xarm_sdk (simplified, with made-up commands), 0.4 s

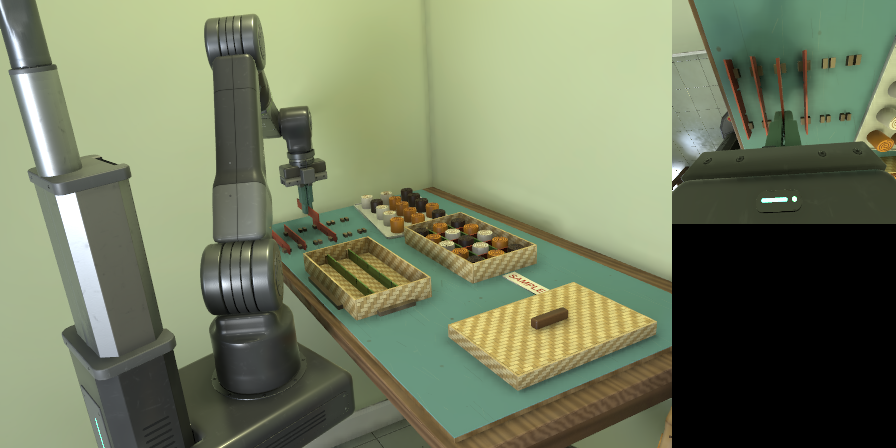R 474 374 93, 0 0 -100, 95 -30 0, 2. Base. Camera -353 -773 554, 59 74 -34, 75 -65 -10
arm.set_servo_cartesian([473.6, 373.6, 92.9, -179.9, -0.1, 72.3])
arm.set_gripper_position(17)
base.move(0.0, 0.0, 0.0)

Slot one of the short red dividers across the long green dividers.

arm.set_servo_cartesian([455.1, 320.6, 126.5, -180.0, 0.0, 58.1])
arm.set_gripper_position(1)
base.move(-0.1, 0.0, 0.0)
